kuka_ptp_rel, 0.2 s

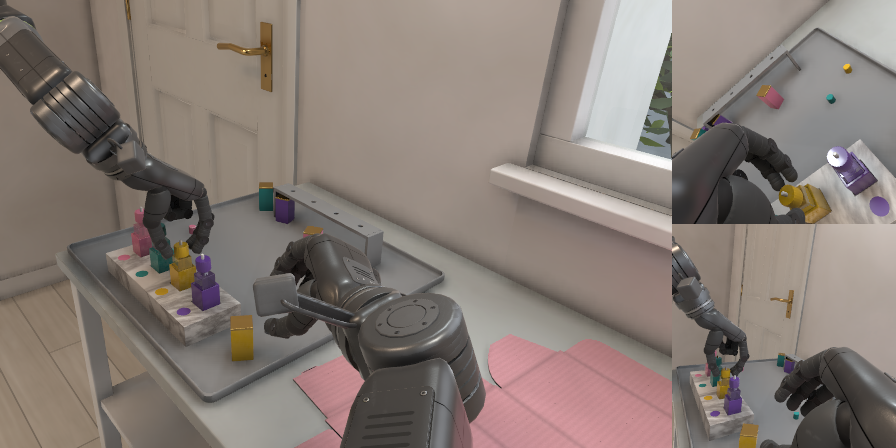R joints 57 78 -54 114 148 -38 -41, 431 -185 158, -9 71 -70, 66 57 50, 36, tips 15 21 124, 21 72 125, 4 72 125, -12 73 122, -28 75 109. L joints 114 34 -106 125 58 -78 96, 459 75 97, -1 0 -100, -100 4 1, 24, tips 15 -28 124, 24 -66 126, 6 -66 125, -10 -40 66, -21 -39 59. Torso joints 185. Base. Camera 149 -551 472, 62 65 -44, 74 -68 5

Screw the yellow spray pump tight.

R: PTP_REL {A1 -0.08, A2 -0.07, A3 -0.07, A4 -0.04, A5 -0.04, A6 0.04, A7 -0.07}
R: GRIP(36.6)
L: PTP_REL {A1 -1.32, A2 -7.34, A3 1.41, A4 -4.99, A5 5.88, A6 -13.39, A7 19.75}
L: GRIP(23.4)
